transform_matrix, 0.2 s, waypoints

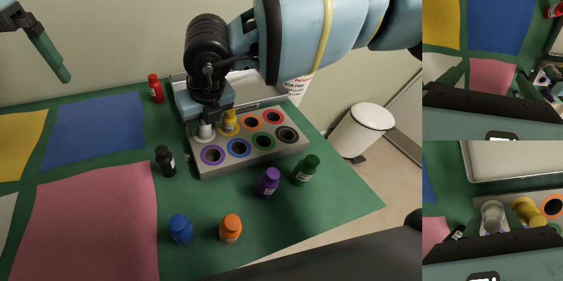R 521 -61 56, 17 3 -99, 22 -98 0, 50. L 537 227 221, 0 0 -100, 0 -100 0, 110. Base. Head -12 52. Camera 221 -16 389, 60 -13 -79, -21 -98 0
right matrix: 0.962 0.219 0.165 0.521 0.217 -0.976 0.033 -0.061 0.169 0.004 -0.986 0.056; gripper: 0.050
left matrix: 1.000 0.001 0.000 0.537 0.001 -1.000 0.000 0.227 0.000 0.000 -1.000 0.221; gripper: 0.110
base: 0.000 0.000 0.000
head: -0.210 0.906

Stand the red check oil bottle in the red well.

right matrix: 0.962 0.219 0.165 0.521 0.216 -0.976 0.033 -0.061 0.169 0.004 -0.986 0.096
